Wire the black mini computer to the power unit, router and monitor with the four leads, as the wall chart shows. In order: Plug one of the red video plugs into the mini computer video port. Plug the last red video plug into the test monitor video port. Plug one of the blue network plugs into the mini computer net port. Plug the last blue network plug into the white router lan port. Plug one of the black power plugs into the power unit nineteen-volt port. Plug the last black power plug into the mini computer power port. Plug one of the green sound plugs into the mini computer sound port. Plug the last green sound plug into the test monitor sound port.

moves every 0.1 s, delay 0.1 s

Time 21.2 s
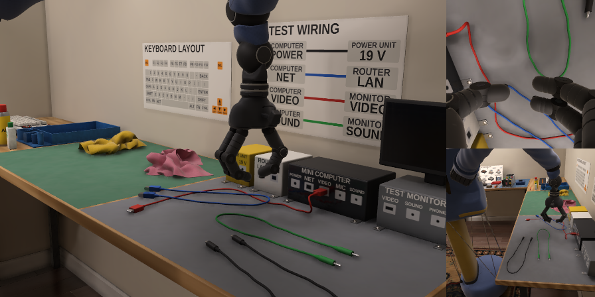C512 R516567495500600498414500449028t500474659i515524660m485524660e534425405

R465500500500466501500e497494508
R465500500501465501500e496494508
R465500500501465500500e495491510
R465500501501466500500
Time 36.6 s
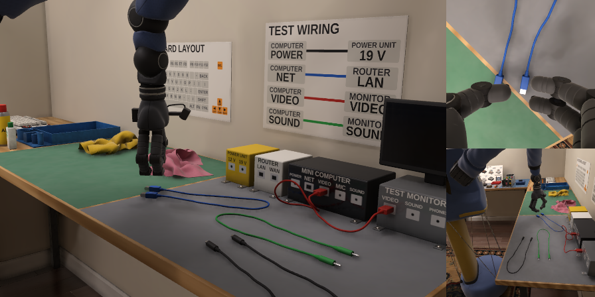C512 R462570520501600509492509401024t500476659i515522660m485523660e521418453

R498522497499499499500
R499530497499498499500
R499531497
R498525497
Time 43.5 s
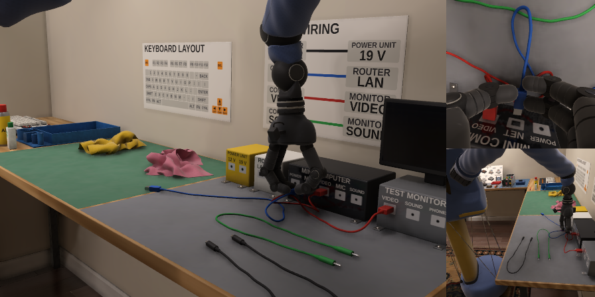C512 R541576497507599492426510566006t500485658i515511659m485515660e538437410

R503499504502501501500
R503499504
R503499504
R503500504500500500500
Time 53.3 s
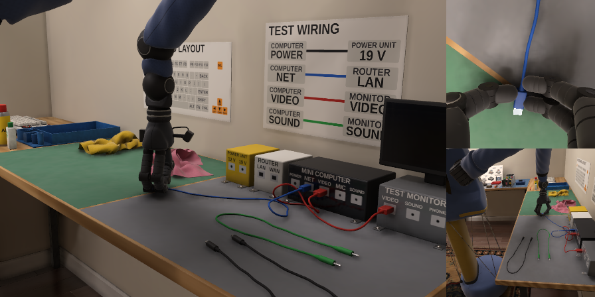C512 R463584532500600500479500402006t500485658i515511659m485515660e519430470

R504480498500512500500e506491481
R511475496500522500500t500520486
R518476495500530500500
R523480494500534500500
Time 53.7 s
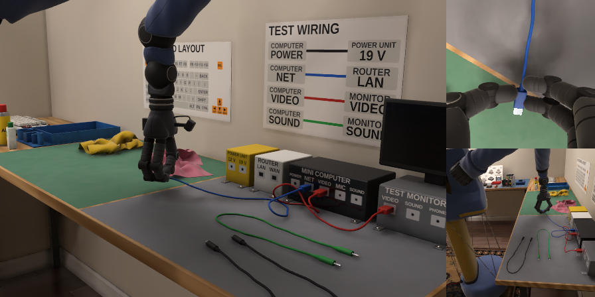C512 R465576531499600500463500407006t500485658i515511659m485515660e521427464

R527485494500535500500e515499467
R529490494500535500500e515503468
R531494493500535499500e514505470
R532497492500536499500
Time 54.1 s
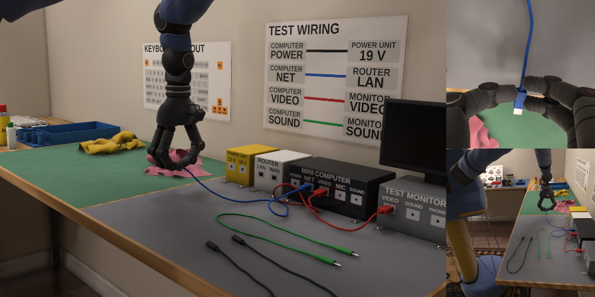C512 R476570529499600501423500436006t500485658i515511659m485515660e526426451

R531498493500535499500
R531500492500535499500
R531501492500535499500e512510475
R531502492500535499500
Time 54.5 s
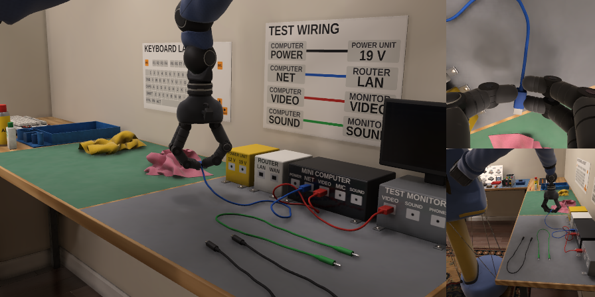C512 R490569525501600501402501483006t500485658i515511659m485515660e531429440

R532503492500536499500
R531504493500535499500
R530507497500535500500e504503487
R529510500500534500500e500498496
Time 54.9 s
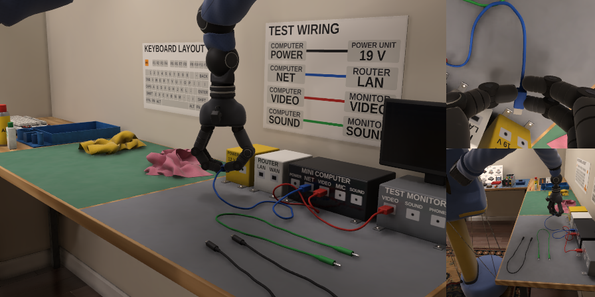C512 R504570522501600501406501533006t500485658i515511659m485515660e535434431

R524512505500525499500
R518511509500515499500
R512510508500507499500
R507506506
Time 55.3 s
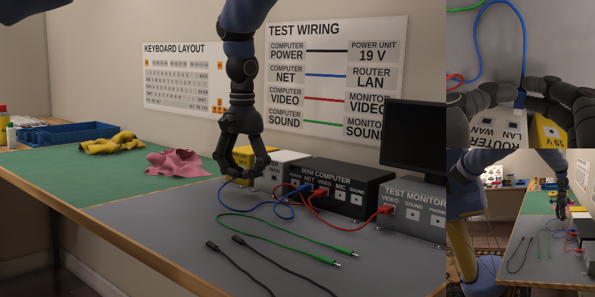C512 R515574523501600500425501566006t500485659i515511659m485515660e535435432

R502503503
hold
hold
hold
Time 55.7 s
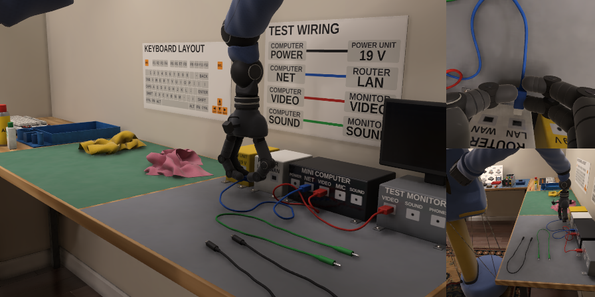C512 R517576525502600500426502567006t500485659i515511659m485515660e535436434

R499500500
hold
hold
R499499500
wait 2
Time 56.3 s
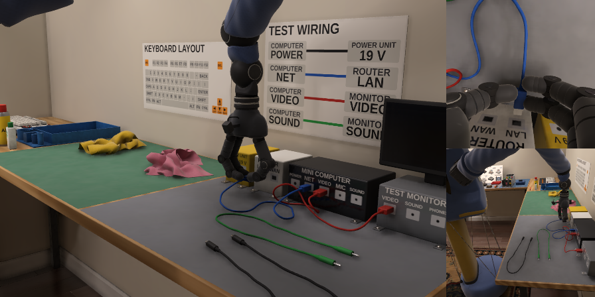C512 R517576525502600500426502567006t500485659i515511659m485515660e535436434

hold
R499500501500501501500
R500500503501501502500
R502500504501501503500
R503500504501501503500
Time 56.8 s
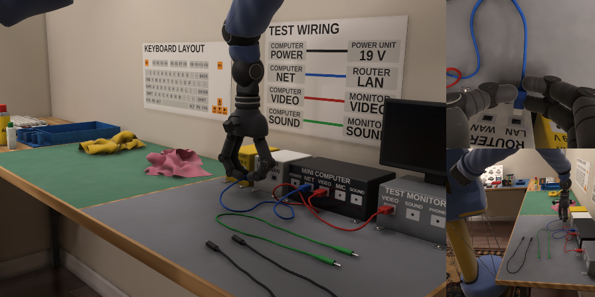C512 R517576526501600500427500568006t500485659i515511659m485515660e535436434

R503500504501501502500
R503500503
R503500503
R503500504
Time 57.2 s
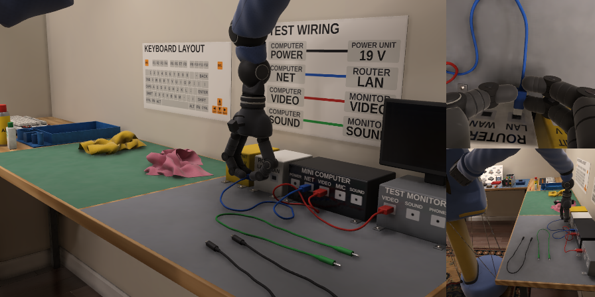C512 R519576528498600501427497569006t500485659i515511659m485515660e536437433

R503500504
R503499504
R503499504
R504500504
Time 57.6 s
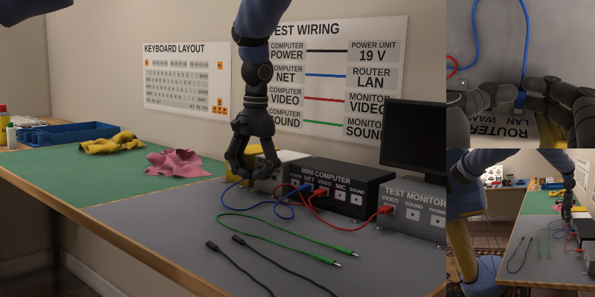C512 R520576529497600501427497569006t500485659i515511659m485515660e536437434

R504500505
R505499506
R506499506
R506500506
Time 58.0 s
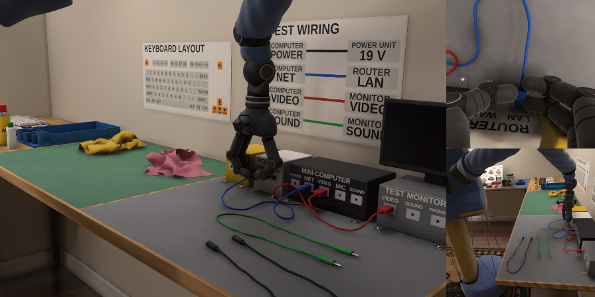C512 R522576530497600501427497569006t500485659i515511659m485515660e535437435

R507500507
R508500509
R509500510
hold
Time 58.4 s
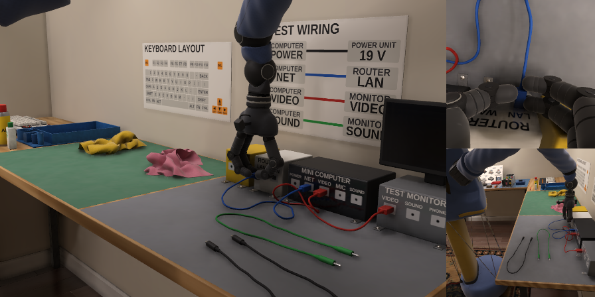C512 R522576531497600501427497568006t500485659i515511659m485515660e535437436

R500501500
hold
hold
hold
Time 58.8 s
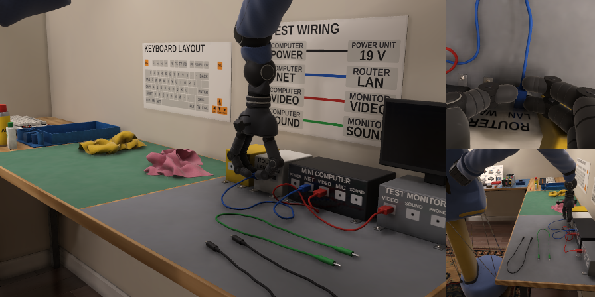C512 R522576531498600502427497569006t500485658i515511659m485515660e535437435

hold
hold
R500499501t500519487i500486492m500482490
Rt500510493i500494496m500490494
R499500500t500499498i500505500m500501498
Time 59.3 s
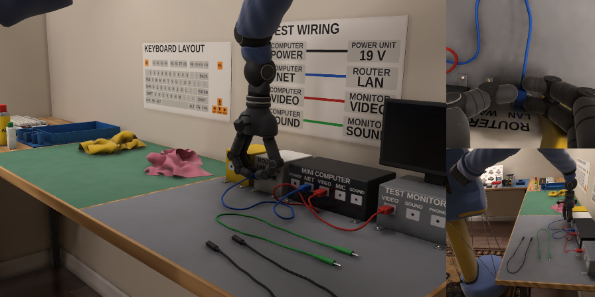C512 R522576530498600502427497569006t500485658i515511659m485515660e535437435

Rt500494500i500509501m500505499
R498499500t500493501i500510502m500505500
R498499499t500494501i500506502m500504501
R497498499t500498501i500502501
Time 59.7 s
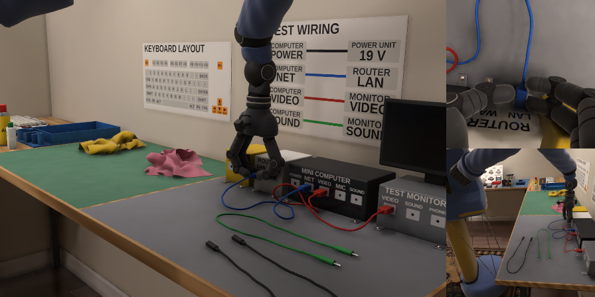C512 R522576531498600501427497569016t500480658i515518659m485519660e535437435

R498496498m500501500
R497488496500499500500t500501500m500499500
R496481489500496500500m500499500
R494480470500486500500
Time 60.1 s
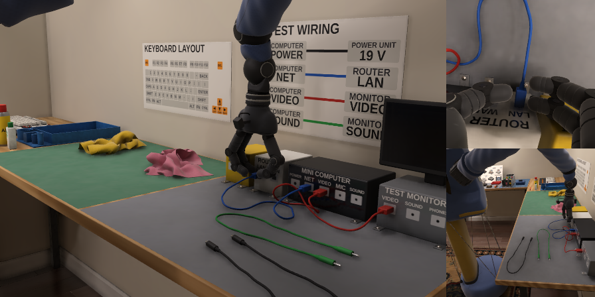C512 R522574530498600502427497568020t500478659i515520660m485521660e535435434

R492484450500475500500m500501500e506493450
R492490438500469500500e508500440
R493496437500469500500e507506439
R493500436499468500500e505510439
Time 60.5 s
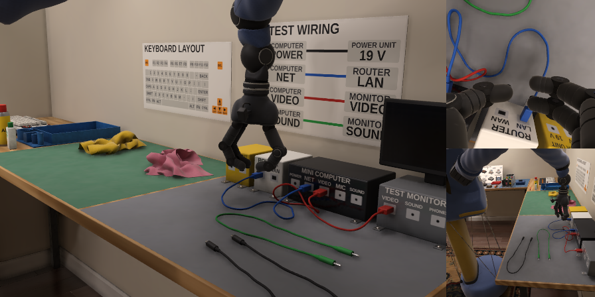C512 R519567512497600502410497543020t500478659i515520660m485521660e537433415

R493501436499468500500e503514438
R492501438499469500500e503522436
R493501441499471500500e502529437
R494502447498474500500e501534444
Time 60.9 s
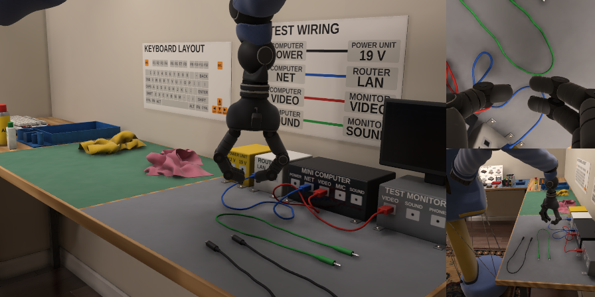C512 R515566486497600501400497499020t500478659i515520660m485521660e538440388

R495503455498478499500e499535452
R495504460499480499500
R496504469499484500500
R497504479498489500500
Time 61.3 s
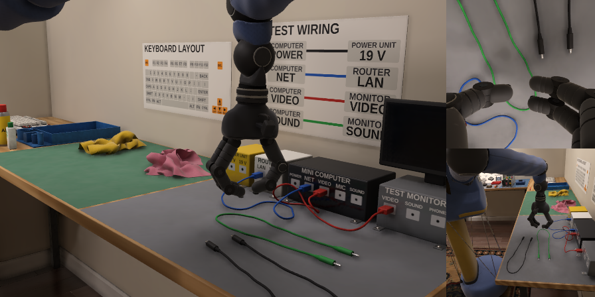C512 R513567467497600500406497466020t500478659i515520660m485521660e537457365

R498503487498494499500
R498502490499495499500e498511488
R498502490499496500500e497509489
R498502490499495500500e497505490
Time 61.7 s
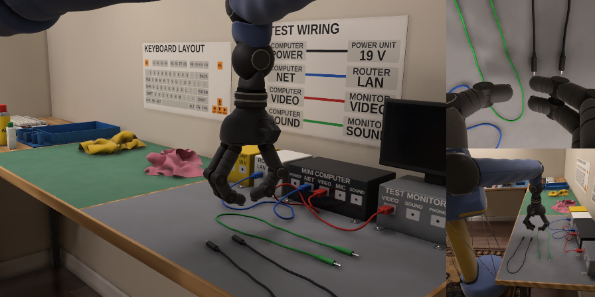C512 R512568460497600499411497455020t500478659i515520660m485521660e537466358

R497503490499495500500e497506489
R498501491500495500500e496503488
R498502492500496500500e496500488
R498502491500495499500e495494489
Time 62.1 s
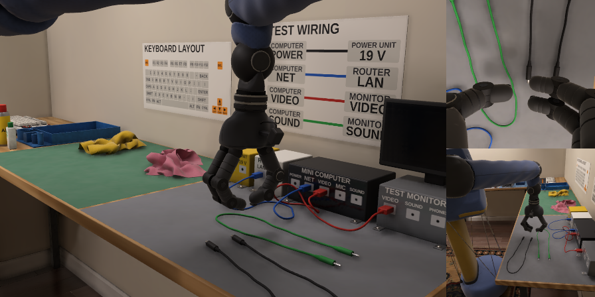C512 R512569455497600498414496449020t500478659i515520660m485521660e535467354

R497503488500493499500e492474489
R497503486500492500500e488452491
R497502489500495500500e489456495
hold
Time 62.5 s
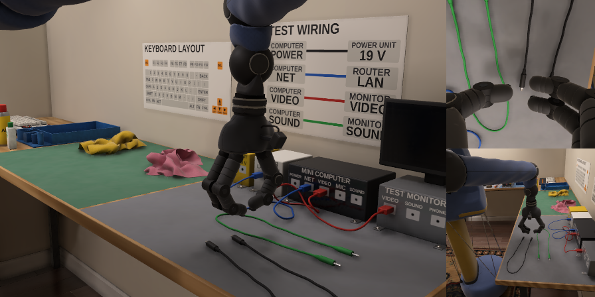C512 R511570451497600498419497441020t500478659i515520660m485521660e533460350

hold
hold
R499511501e499491503
R498523501500501500500e501492508
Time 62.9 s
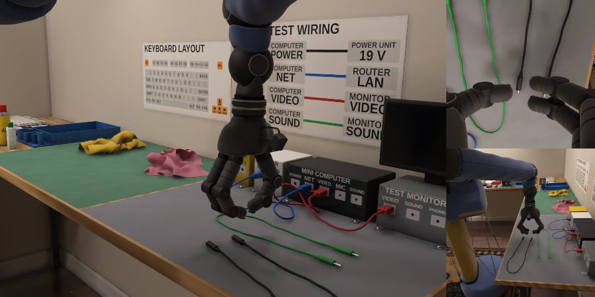C512 R511570449497600498420497440020t500478659i515520660m485521660e531456350

R497533501e504505508
R497534502e505518506
R498527501500500500500t500503499i500497499m500497499e504513503
R498518500t500502500i500498500m500498500e502501503
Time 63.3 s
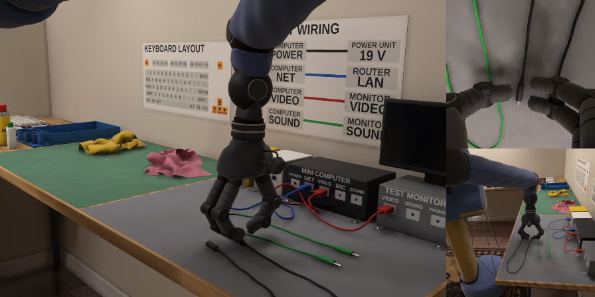C512 R511582450497600498420496440020t500478659i515520660m485521660e534461353

R498508500t500505497i500496498m500496498
Rt500506498i500495498m500494498
R498504500t500510496i500492496m500492496
Rt500510496i500492497m500492497
